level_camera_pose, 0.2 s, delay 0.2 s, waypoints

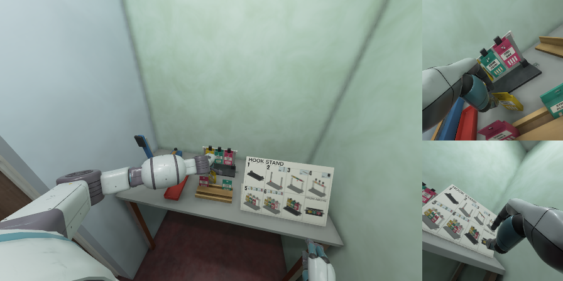R 358 621 229, 35 51 79, 20 -86 47, 15, tips 21 33 153, 23 83 154, 8 54 93. L -8 642 681, -2 96 28, -22 27 -94, 11, tips 21 -36 153, 23 -80 155, 9 -54 93. Base. Head 23 32. Camera 744, 0 53 85, 100 0 0
R589655307535551579520414547015t500500500i500500500m500500500 L498660420498596528478527406011t500500500i500500500m500500500 B500500500 E500500

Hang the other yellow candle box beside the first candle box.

R589655307535552578521414547015i499500500m500500499 L499660420507596528453528416011i499500500
